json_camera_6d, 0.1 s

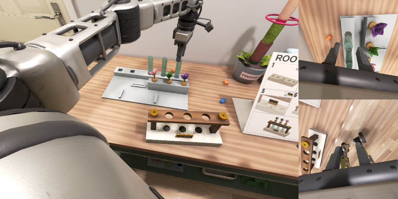R 319 102 248, 0 65 76, 51 65 -56, 36. L 143 -199 613, 0 66 75, -44 67 -59, 42. Base. Head 40 49. Camera 485, 0 -66 -75
{"right": {"position": [0.319, 0.102, 0.248], "rotation": [0.862, -0.383, 0.334, 0.508, 0.652, -0.563], "gripper": 0.036}, "left": {"position": [0.143, -0.199, 0.613], "rotation": [0.898, 0.332, -0.290, -0.441, 0.675, -0.592], "gripper": 0.042}, "base": [0.000, 0.000, 0.000], "head": [0.697, 0.856]}

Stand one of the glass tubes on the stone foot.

{"right": {"position": [0.320, 0.102, 0.248], "rotation": [0.862, -0.382, 0.334, 0.507, 0.652, -0.563], "gripper": 0.036}, "left": {"position": [0.144, -0.193, 0.620], "rotation": [0.897, 0.333, -0.290, -0.442, 0.675, -0.591], "gripper": 0.042}, "base": [0.000, 0.000, 0.000], "head": [0.697, 0.856]}
